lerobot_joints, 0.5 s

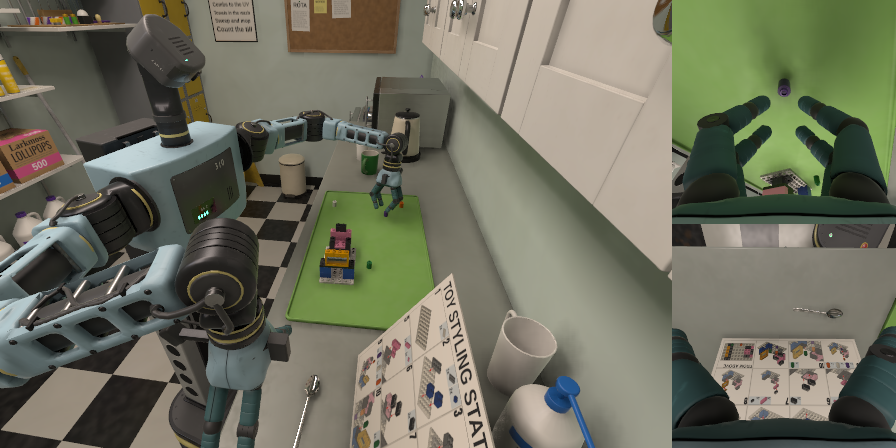R joints 99 67 -80 96 96 -108 -73, 466 -351 223, 0 0 -100, -25 97 0, 112, tips 19 -95 113, 19 94 113, -19 94 113, -19 -94 113. L joints 68 80 -72 86 -84 87 -9, 439 465 58, -4 -17 -98, 97 -23 0, 27, tips 19 22 131, 19 -21 131, -19 -22 131, -19 21 131. Torso joints 730. Base. Camera 646 -520 636, -31 77 -55, 93 37 0
{"right_j1.pos": 99.3, "right_j2.pos": 66.5, "right_j3.pos": -79.5, "right_j4.pos": 96.5, "right_j5.pos": 96.0, "right_j6.pos": -108.2, "right_j7.pos": -73.5, "right_grip.pos": 100, "right_thumb_x.pos": 18.6, "right_thumb_y.pos": -94.6, "right_thumb_z.pos": 112.6, "right_index_x.pos": 18.6, "right_index_y.pos": 94.2, "right_index_z.pos": 113.3, "right_middle_x.pos": -18.6, "right_middle_y.pos": 94.2, "right_middle_z.pos": 113.3, "right_ring_x.pos": -18.6, "right_ring_y.pos": -94.2, "right_ring_z.pos": 113.3, "left_j1.pos": 68.2, "left_j2.pos": 80.3, "left_j3.pos": -72.2, "left_j4.pos": 86.0, "left_j5.pos": -83.5, "left_j6.pos": 87.4, "left_j7.pos": -8.6, "left_grip.pos": 24, "left_thumb_x.pos": 18.6, "left_thumb_y.pos": 21.7, "left_thumb_z.pos": 131.1, "left_index_x.pos": 18.6, "left_index_y.pos": -21.5, "left_index_z.pos": 131.2, "left_middle_x.pos": -18.6, "left_middle_y.pos": -21.8, "left_middle_z.pos": 131.4, "left_ring_x.pos": -18.6, "left_ring_y.pos": 21.2, "left_ring_z.pos": 131.1, "t1.pos": 730.0, "forward.pos": 0.0, "left.pos": 0.0, "turn_left.pos": 0.0}

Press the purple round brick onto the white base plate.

{"right_j1.pos": 99.3, "right_j2.pos": 66.5, "right_j3.pos": -79.5, "right_j4.pos": 96.5, "right_j5.pos": 96.0, "right_j6.pos": -108.2, "right_j7.pos": -73.5, "right_grip.pos": 100, "right_thumb_x.pos": 18.6, "right_thumb_y.pos": -94.6, "right_thumb_z.pos": 112.6, "right_index_x.pos": 18.6, "right_index_y.pos": 94.5, "right_index_z.pos": 113.1, "right_middle_x.pos": -18.6, "right_middle_y.pos": 94.5, "right_middle_z.pos": 113.1, "right_ring_x.pos": -18.6, "right_ring_y.pos": -94.5, "right_ring_z.pos": 113.1, "left_j1.pos": 65.4, "left_j2.pos": 79.7, "left_j3.pos": -73.5, "left_j4.pos": 85.3, "left_j5.pos": -83.8, "left_j6.pos": 83.4, "left_j7.pos": -9.3, "left_grip.pos": 24, "left_thumb_x.pos": 18.6, "left_thumb_y.pos": 21.9, "left_thumb_z.pos": 131.2, "left_index_x.pos": 18.6, "left_index_y.pos": -21.4, "left_index_z.pos": 131.3, "left_middle_x.pos": -18.6, "left_middle_y.pos": -21.7, "left_middle_z.pos": 131.4, "left_ring_x.pos": -18.6, "left_ring_y.pos": 21.3, "left_ring_z.pos": 131.2, "t1.pos": 730.0, "forward.pos": -0.1, "left.pos": 0.0, "turn_left.pos": 0.0}
